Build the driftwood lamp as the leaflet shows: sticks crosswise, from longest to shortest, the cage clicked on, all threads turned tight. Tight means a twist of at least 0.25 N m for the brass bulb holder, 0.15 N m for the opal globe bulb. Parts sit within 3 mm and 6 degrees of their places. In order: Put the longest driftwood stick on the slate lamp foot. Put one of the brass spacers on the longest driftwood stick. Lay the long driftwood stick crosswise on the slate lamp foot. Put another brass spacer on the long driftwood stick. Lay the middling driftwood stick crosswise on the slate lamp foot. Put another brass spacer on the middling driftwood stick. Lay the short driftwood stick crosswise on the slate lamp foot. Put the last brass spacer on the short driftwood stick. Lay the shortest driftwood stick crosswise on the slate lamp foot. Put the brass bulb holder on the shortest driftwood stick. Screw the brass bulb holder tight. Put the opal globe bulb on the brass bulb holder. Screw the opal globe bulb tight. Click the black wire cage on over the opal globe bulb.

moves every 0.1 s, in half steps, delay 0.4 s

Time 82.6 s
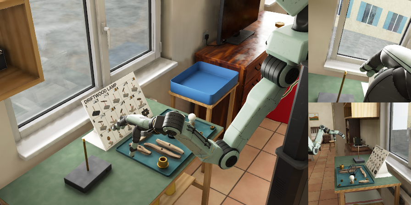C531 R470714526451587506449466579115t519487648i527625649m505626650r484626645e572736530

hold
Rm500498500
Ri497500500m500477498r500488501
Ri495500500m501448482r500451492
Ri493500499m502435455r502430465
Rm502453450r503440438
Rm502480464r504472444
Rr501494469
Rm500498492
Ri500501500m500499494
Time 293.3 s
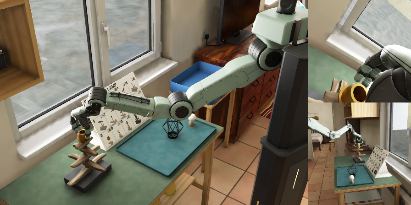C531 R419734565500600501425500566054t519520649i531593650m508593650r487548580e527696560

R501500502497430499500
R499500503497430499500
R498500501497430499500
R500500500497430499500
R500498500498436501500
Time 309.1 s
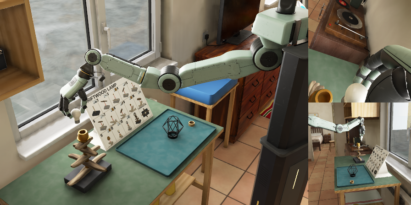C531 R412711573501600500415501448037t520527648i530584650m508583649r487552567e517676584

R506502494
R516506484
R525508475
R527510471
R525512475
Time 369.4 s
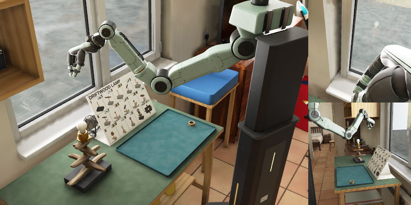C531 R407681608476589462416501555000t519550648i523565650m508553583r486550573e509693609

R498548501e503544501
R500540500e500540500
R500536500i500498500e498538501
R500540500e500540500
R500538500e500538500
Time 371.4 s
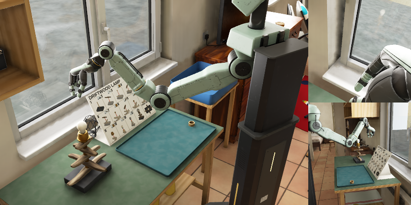C531 R407708609484593467413503550015t519533650i521581652m508553586r487549576e508714609

R496542509525484483500m500500501
R496542509526484485500
R497540511527482487500t500501500i500499500
R499540510527482487500
R498542508527482487500
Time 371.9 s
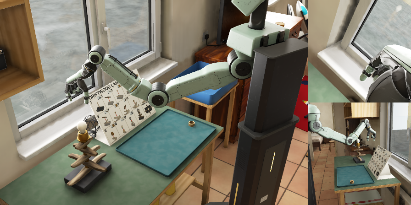C531 R406720613504599489407508537049t519510649i520602650m508553589r486549579e505709607

R498542508528480489500
R498542508528480489500
R499544507526482490500
R500542509527482491500
R500542509528480493500
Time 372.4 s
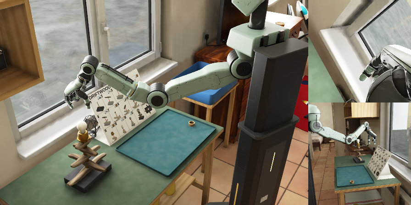C531 R406732617517597516404513523048t519510649i520602650m508553590r486549579e504708603

R500544509528478493500
R500544509528480493500
R500542509528480493500
R500544509528480493500
R500542509526480497500
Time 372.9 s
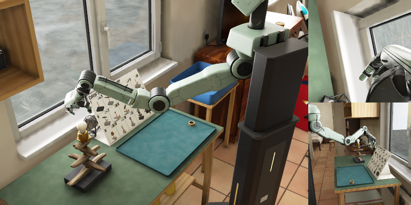C531 R406742620520589542402518510048t519510649i520602650m508553590r486549579e505711598

R502538508524482498500
R501526506518486499500
R502516503511490499500
hold
R500502500
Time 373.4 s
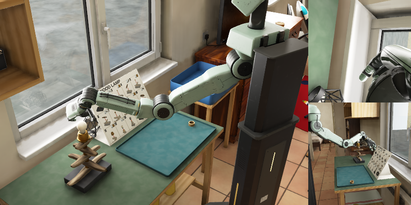C531 R405754624514572568403523495048t519510649i520602650m508553590r486549579e510719594

hold
hold
R501512502
R502530503498498501500
R503556505496494500500
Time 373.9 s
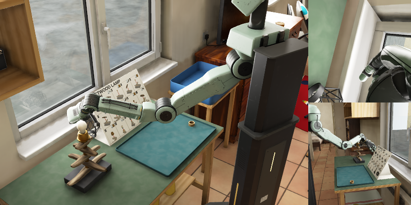C531 R405757625510566574403524492048t519510649i520602650m508553590r486549579e512723593

R506578506493492499500
R507592508490492499500
R506594510490492499500
R508578514
R512558516498502501500
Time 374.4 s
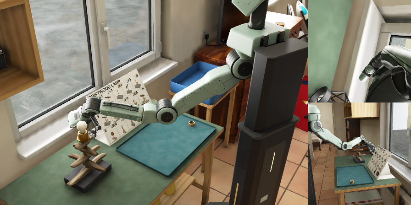C531 R406766626508568573404524488048t519510649i520602650m508553590r486549579e514725594

R516538523501508502500
R517526530504510502500
R512516530504508502500
R507512528503506501500
R499506526
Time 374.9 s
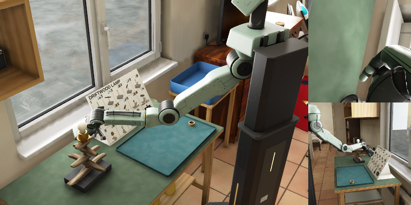C531 R408788630508571570404525485048t519510649i520602650m508553590r486549579e517729598

R497502523
hold
hold
R500500500
Rt500502500
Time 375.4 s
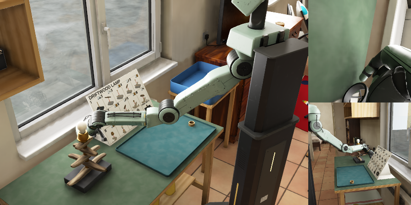C531 R410791637511570571403524492048t519510649i520602650m508553590r486549579e517729600

Rt500505500i500496500
R500498500
Rt500505500
Rt500504500i500496500
Rt500504500i500496500
Rt500504500i500496500
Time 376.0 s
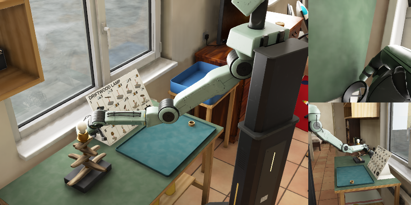C531 R410791639511570571403524491046t519512649i520601650m508553590r486549579e517728601

Rt500499500i500495500
Ri500495500
Ri500494500
Rt500501500i500498500
Rt501514499i501487498m500500498r500500498
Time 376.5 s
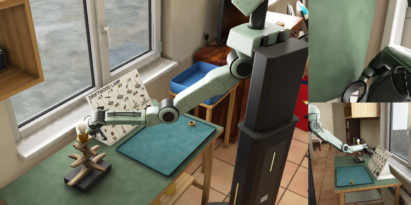C531 R410791638511570571403524491036t519518649i520594650m508553590r486549579e517729601

Rt502527495i503476494m500499496r500500496
Rt503534492i505467490
R500500500m500500496r500500496
Rt502534492i505466490m500500496r500500497
Rm500500496r500500497
Rm500500496r500501497
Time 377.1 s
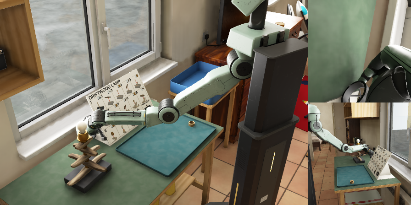C531 R410791638511570571403524491034t519518649i519589650m508553589r487549578e517729601

hold
Rm500500496r500501497
hold
Rm500501497r500501497
hold
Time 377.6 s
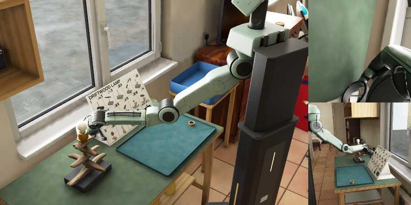C531 R410791638511570571403524491032t519519649i519588650m508552582r487549573e517728601

hold
R501496490500496500500
R503490480500490500500
R504486470500486500500
R504484466500486500500
R504484466500484500500
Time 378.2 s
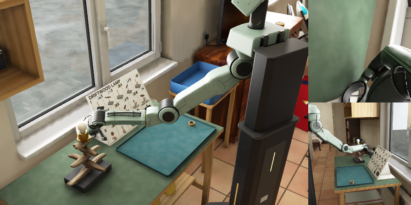C531 R410791638511570571403524491033t519519649i519589650m508553577r486551568e517728601

R504482466500484500500
R506482467500482500500
R506478467500480500500
R510474465502478499500
R514470460502474499500
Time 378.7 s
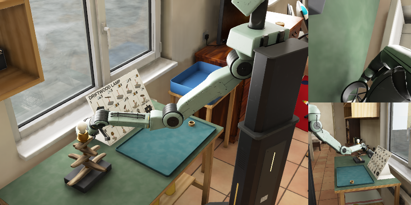C531 R410788631502570571405524479033t519519649i519589650m508553577r486551568e522735599

R517468461500470500500
R516468463500470500500
R510476474500478500500
R505484484500488500500
R503494494
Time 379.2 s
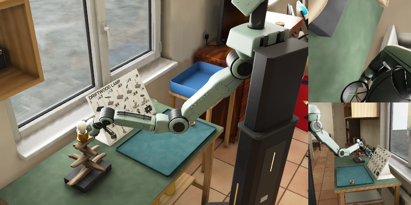C531 R412782622489570571411524462033t519519649i519589650m508553577r486551568e530741597

R501498497500498500500
hold
hold
R502484496502496499500
R504468491502490499500
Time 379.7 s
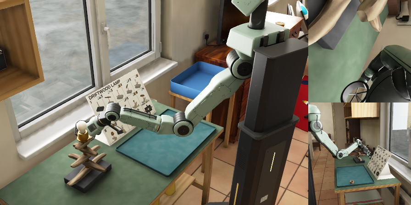C531 R414776614475570567420524445033t519519649i519589650m508553577r486551568e534745597

R513448483500484500500
R528436477500480500500
R550442470500484500500
R568458466500492500500
R581478464
